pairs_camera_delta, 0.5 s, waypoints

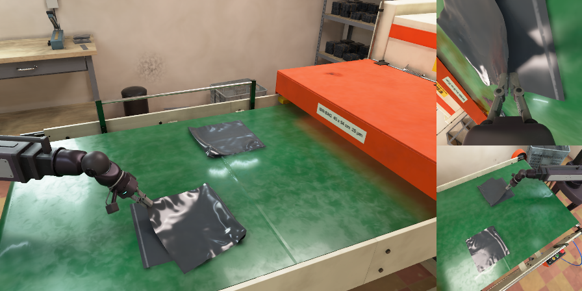R -213 175 986, 64 63 44, -77 50 40, 2. Camera 1530, 0 -86 -51

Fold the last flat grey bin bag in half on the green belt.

position x=-27 y=-7 z=+30 rotation rx=-0.2 ry=+8.3 rz=+10.1 grip=-2
